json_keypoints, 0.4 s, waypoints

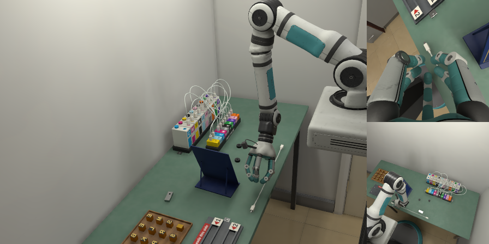R 353 107 895, 0 63 -78, 1 -78 -63, 28, tips 0 -22 147, 21 -6 146, 12 17 147, -13 18 146, -21 -7 146. Base. Camera 23 1170 1775, 45 -75 -48, -88 -46 -10
{"arm": {"points": [353.2, 30.7, 987.8, 352.7, 125.0, 909.8, 353.1, 88.1, 879.7], "thumb": [0.0, -22.3, 146.6], "index": [21.0, -6.4, 146.4], "middle": [12.3, 17.3, 146.8], "ring": [-12.7, 17.7, 146.3], "little": [-20.6, -6.5, 146.4]}, "base": [0.0, 0.0, 0.000]}

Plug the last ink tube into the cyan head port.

{"arm": {"points": [349.7, 95.4, 918.6, 351.5, 190.2, 841.3, 351.0, 153.1, 810.7], "thumb": [0.0, -22.1, 146.5], "index": [20.6, -7.3, 146.0], "middle": [12.0, 17.2, 146.8], "ring": [-12.1, 17.1, 147.0], "little": [-20.7, -6.9, 146.5]}, "base": [0.2, 0.0, 0.000]}
